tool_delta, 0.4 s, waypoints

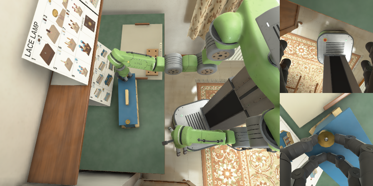R -188 1061 490, 0 100 0, 83 0 -55, 20, tips 18 -18 146, 18 18 146, -18 5 145, -18 -5 145. L 121 1034 84, -1 100 0, -27 0 96, 126, tips 18 74 147, 18 -74 147, -18 -74 147, -18 74 147. Base. Camera 1213, -8 94 33, 100 8 0

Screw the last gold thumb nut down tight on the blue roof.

R502493500500499549485t501527487i500466482m500469478r500532478 L499500500500500500500 B500500500
